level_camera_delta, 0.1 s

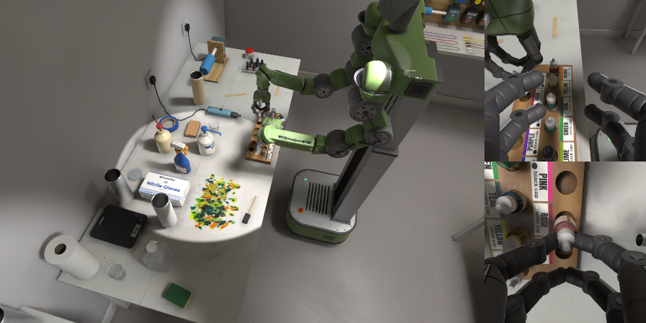R 115 1224 1209, -2 100 -1, -98 -2 18, 10, tips 19 -12 145, 18 14 146, -18 5 143, -18 -5 143. L 177 1139 1072, 22 48 85, 97 0 -25, 40, tips 18 28 146, 18 -28 147, -18 -27 146, -18 28 147. Base. Camera 1328, 1 82 58, 100 -1 0

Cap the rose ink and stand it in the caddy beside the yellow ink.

R500524501501497501490t500528484i499457470m500469478r500532477 L500500500t500500500i500499500m500500500r500500500 B500500500
